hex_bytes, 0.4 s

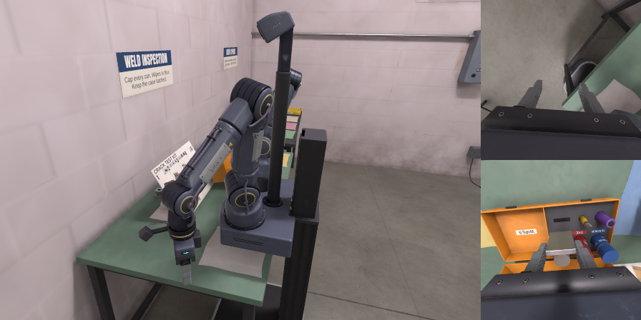R 127 605 1501, -8 100 2, -25 0 -97, 49. L -137 565 548, 0 100 0, -29 0 96, 66. Base. Camera 804, 1 40 92, 100 -2 0

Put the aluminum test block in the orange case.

86F82B9EE8008008009AA80080080080080080065F800800800
